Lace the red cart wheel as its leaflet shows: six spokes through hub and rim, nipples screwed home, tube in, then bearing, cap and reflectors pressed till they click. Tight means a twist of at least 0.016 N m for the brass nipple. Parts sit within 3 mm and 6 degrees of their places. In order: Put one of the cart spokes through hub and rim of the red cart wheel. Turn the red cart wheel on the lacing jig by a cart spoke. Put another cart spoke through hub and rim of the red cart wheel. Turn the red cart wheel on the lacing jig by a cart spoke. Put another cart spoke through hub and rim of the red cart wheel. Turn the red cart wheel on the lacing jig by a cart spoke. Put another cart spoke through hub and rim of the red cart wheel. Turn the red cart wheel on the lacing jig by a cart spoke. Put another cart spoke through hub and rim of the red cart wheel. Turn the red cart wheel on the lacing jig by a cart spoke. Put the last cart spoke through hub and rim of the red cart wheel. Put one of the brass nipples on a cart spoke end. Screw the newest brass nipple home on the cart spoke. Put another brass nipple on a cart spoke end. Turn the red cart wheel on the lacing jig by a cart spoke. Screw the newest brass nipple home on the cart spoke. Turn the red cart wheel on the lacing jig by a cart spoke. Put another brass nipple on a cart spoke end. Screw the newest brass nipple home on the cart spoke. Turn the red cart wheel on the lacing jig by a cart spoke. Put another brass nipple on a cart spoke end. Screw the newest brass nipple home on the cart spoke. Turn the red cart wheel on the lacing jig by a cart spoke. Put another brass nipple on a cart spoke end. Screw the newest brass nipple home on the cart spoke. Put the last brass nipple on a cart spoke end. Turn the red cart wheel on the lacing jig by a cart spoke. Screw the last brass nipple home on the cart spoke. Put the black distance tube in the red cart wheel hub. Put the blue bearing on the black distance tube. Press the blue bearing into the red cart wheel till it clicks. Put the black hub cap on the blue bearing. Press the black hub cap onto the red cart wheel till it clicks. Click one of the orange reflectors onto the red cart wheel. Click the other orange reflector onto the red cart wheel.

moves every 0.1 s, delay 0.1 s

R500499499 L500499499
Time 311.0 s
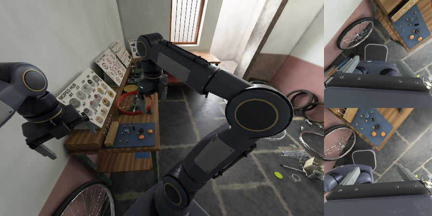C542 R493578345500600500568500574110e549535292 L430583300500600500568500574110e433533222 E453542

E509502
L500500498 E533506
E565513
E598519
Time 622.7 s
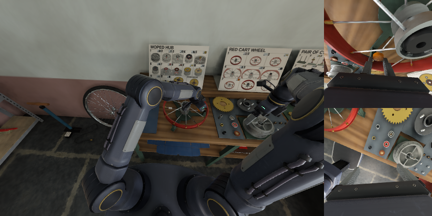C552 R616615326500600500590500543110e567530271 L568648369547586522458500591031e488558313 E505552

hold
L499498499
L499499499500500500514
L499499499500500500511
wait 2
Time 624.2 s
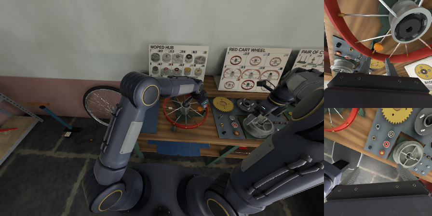C552 R616615326500600500590500543110e567530271 L564635368546586522458500591042e483551309 E505552

L451482495
L448494494
L448502494500500500496e460488497
L448505494e460491497
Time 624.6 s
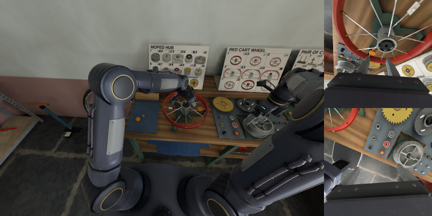C552 R616615327500600500590500543110e567530271 L543631366547586522457500591048e466542306 E505552

L447506494e461492495
L448505494500500500507e463494494
L447505494e463495493
L446506494
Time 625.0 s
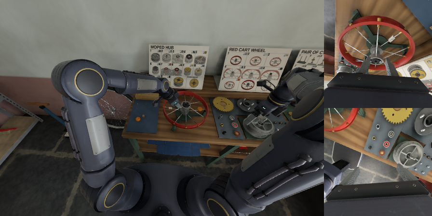C552 R616615327500600500590500543110e567530271 L520634364547585522457500590045e449539303 E505552

L446506494
L447506494
L447505494
L447505494
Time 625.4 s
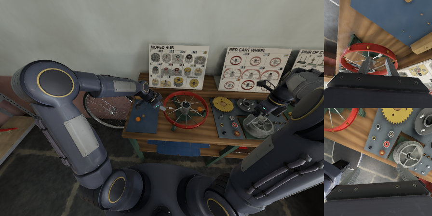C552 R616615327500600500590500543110e567530271 L497637362547585522457500590045e434538297 E505552

L448506494
L448506494
L448506494
L449508495
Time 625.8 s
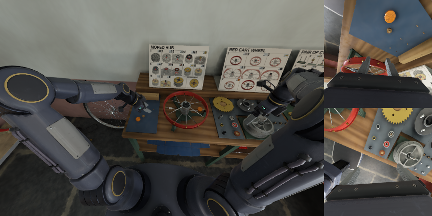C552 R616615327500600500590500543110e567530271 L472640359547585522457500590045e424539291 E505552

L459516495
L471525496
L485531498e487515517
L495531499e489517520
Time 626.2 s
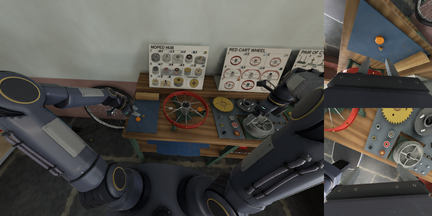C552 R616615327500600500590500543110e567530271 L461649358547585522458500591045e418543293 E505552

L500520499e494511513
hold
hold
hold
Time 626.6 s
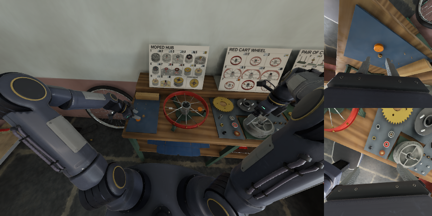C552 R616615327500600500590500543110e568530271 L461654358547586522457500590045e416546296 E505552

hold
hold
L500500500
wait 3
L500506499
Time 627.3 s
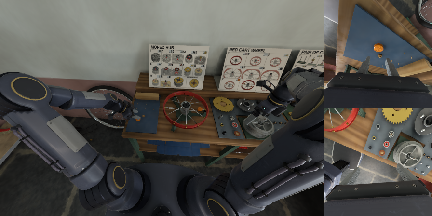C552 R616615327500600500590500543110e567530271 L461655358547586522457500590045e416546296 E505552

L500513499
L500516499
L500514499
L501512499
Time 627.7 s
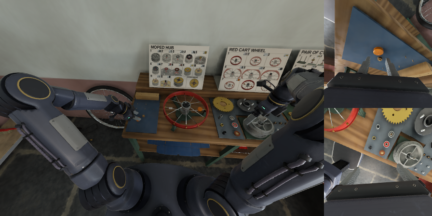C552 R616615327500600500590500543110e568530271 L461660358547586522457500591045e414549300 E505552

L500509499
L500505499
hold
hold
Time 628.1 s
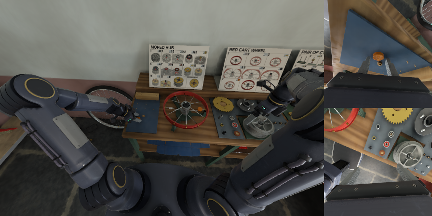C552 R616615327500600500590500543110e568530271 L462664358547586522457500590045e414551302 E505552

L500499499500500500460
L499499499500500500460
L499499499500500500460
hold
L500500499500500500460
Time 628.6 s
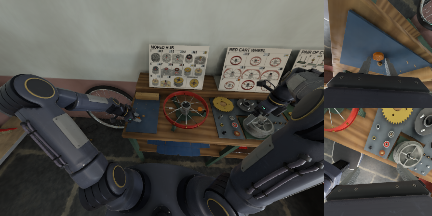C552 R616615327500600500590500543110e568530271 L461663358547586522457500590031e414551302 E505552

hold
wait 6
L501488500
L502476500
L508463501
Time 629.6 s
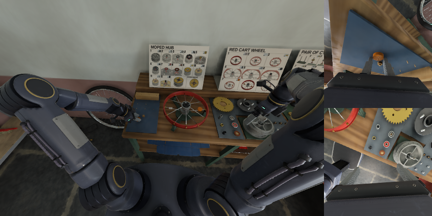C552 R616615327500600500590500543110e568530271 L462660358547586522457500590030e415548299 E505552

L515457503
L520454505
L524456506
L531463507
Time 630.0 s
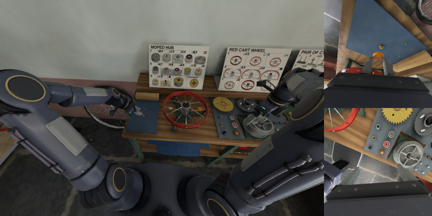C552 R616615327500600500590500543110e567530271 L469642360547586522457500590030e423539291 E505552

L538471509
L544482511
L548491511e518503519
L549497511e520506523
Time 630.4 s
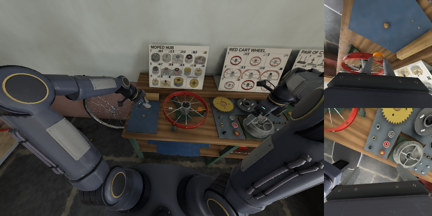C552 R616615327500600500590500543110e567530271 L486631365547586522458500591030e431538294 E505552

L549500512
L549501512
L548502511
L540507509
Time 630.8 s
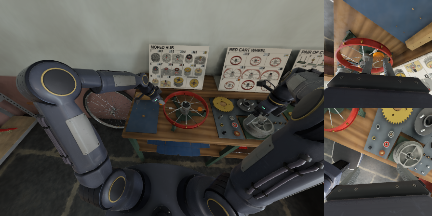C552 R616615327500600500590500543110e567530271 L508632370547586521458500591030e443541304 E505552

L529514507
L516519504
L504521501
L500522499
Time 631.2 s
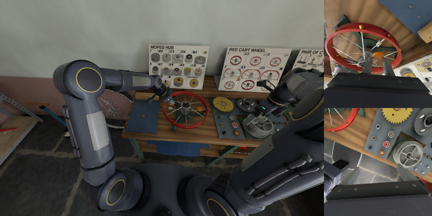C552 R616615327500600500590500543110e567530271 L518640373547586522458500591030e450545311 E505552

L499521499
L499513499
L499504499
hold
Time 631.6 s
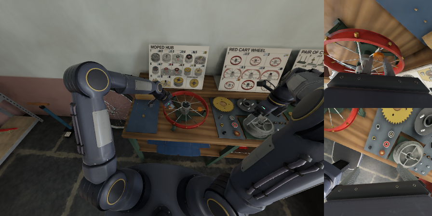C552 R616615326500600500590500543110e567530271 L518646373547586522457500590030e450547313 E505552

hold
L499500499
L499502498
L499503498
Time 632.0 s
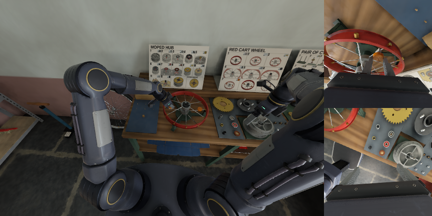C552 R616615327500600500590500543110e567530271 L518646373547586522457500591030e450547314 E505552

L499503499
L499502499
L500502499
L500503499
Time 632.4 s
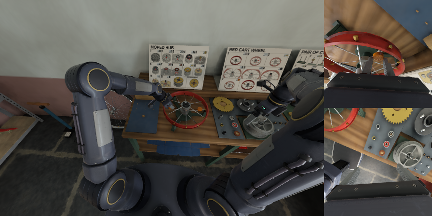C552 R616615327500600500590500543110e567530271 L518648373547586522457500591030e450548314 E505552

L499504499
L499505499
L500506499
hold
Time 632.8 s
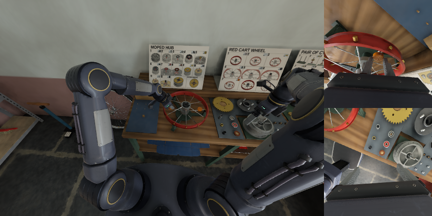C552 R616615327500600500590500543110e567530271 L518648373547585522457500590031e450548315 E505552

L500507499
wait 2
L500503499
L500500499
L500499499
L500498499
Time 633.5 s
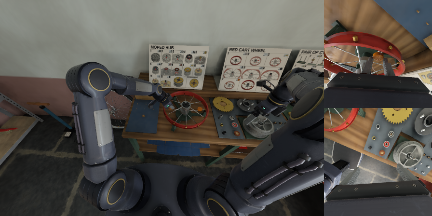C552 R616615327500600500590500543110e567530271 L518648373547586522457500590031e451548314 E505552

hold
hold
hold
L500499499500500500515
L500499499500500500511
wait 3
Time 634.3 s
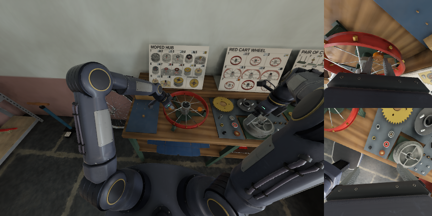C552 R616615326500600500590500543110e567530271 L518648373546586522457500590036e451548314 E505552

L499500499
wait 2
L499498499
L499489499
L499480499
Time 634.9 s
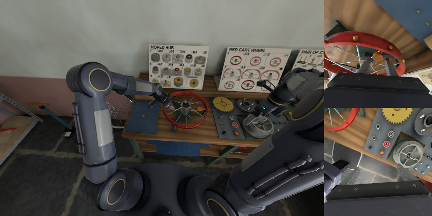C552 R616615326500600500590500543110e567530271 L518647373547586522457500590042e451547313 E505552

L499476499e495492491
L498475498
L493471493
L486468486500500500540
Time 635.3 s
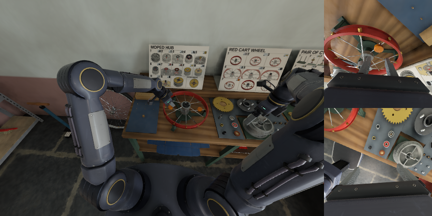C552 R616615326500600500590500543110e567530271 L517636372547586522457500590042e448543308 E505552

L477468479500500500540
L471474474500500500540
L469477472500500500540
L468479471500501500540
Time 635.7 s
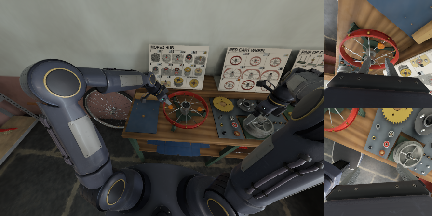C552 R616615327500600500590500543110e567530271 L506624362547586522457500590052e438535293 E505552

L468479471500501500540
L469479471499500500540
L468478470499500500529
L470480473
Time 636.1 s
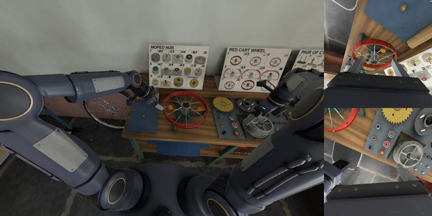C552 R616615327500600500590500543110e567530271 L494616351547586522457500590092e429531275 E505552

L481488483
L494497494
hold
hold
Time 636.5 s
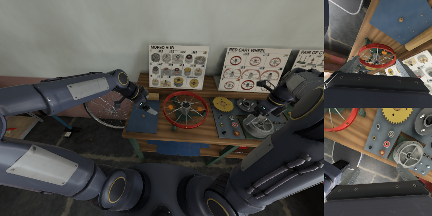C552 R616615327500600500590500543110e567530271 L488612345547586522458500591110e427531268 E505552

hold
hold
hold
hold
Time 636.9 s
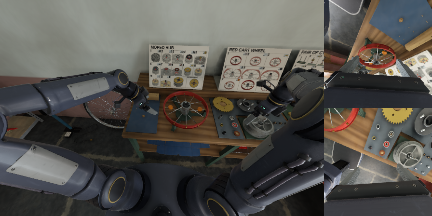C552 R616615327500600500590500543110e567530271 L488612345547586522458500591110e427531268 E505552

hold
hold
hold
hold
